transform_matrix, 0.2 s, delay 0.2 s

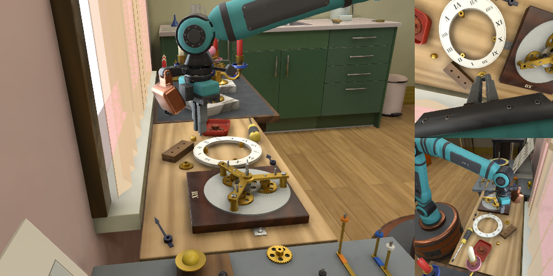R 776 132 108, 0 0 -100, -75 66 0, 9. Camera 548 897 417, 24 -89 -39, -97 -25 -3
matrix: -0.659 -0.752 0.000 0.776 -0.752 0.659 -0.005 0.132 0.004 -0.003 -1.000 0.108; gripper: 0.009

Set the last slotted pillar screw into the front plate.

matrix: 0.180 -0.984 0.002 0.736 -0.984 -0.180 -0.005 0.174 0.005 -0.001 -1.000 0.108; gripper: 0.000
